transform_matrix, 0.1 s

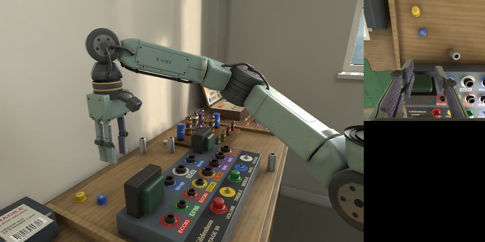R 751 95 183, -1 0 -100, 1 -100 0, 39. Base. Camera 367 463 432, 45 -83 -32, -88 -47 -1
matrix: 1.000 0.006 -0.013 0.751 0.006 -1.000 0.000 0.095 -0.013 0.000 -1.000 0.183; gripper: 0.039
base: 0.000 0.000 0.000

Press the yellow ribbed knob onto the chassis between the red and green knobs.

matrix: 1.000 0.007 0.000 0.804 0.007 -1.000 -0.002 0.107 0.000 0.002 -1.000 0.177
